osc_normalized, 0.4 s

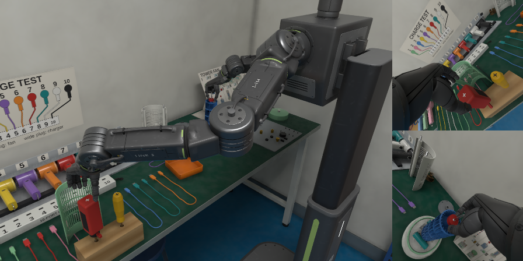R 548 -54 1023, 1 1 -100, 98 22 1, 14, tips 13 21 105, 12 57 106, 5 38 58, -9 34 52, -18 33 47. L 280 707 1053, -1 9 -100, -100 4 1, 61, tips 13 -3 104, 18 -76 105, 4 -76 106, -10 -76 102, -23 -75 92. Base. Camera -360 953 1582, 62 -62 -48, -70 -72 2

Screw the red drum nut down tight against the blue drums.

[-0.001, -0.002, -0.004, 0.000, 0.000, 0.000, 0.72, -0.099, 0.026, -0.001, 0.091, -0.026, -0.002, 0.000, 0.000, 0.000, 0.000, 0.000, 0.000, 0.000, 0.000, 0.000, 0.000, 0.000, 0.000, 0.000, 0.000, 0.000, -0.51, 0.000, 0.000, 0.000, 0.000, 0.000, 0.000, 0.000, 0.000, 0.000, 0.000, 0.000, 0.000, 0.000, 0.000, 0.000, 0.000, 0.000, 0.000]
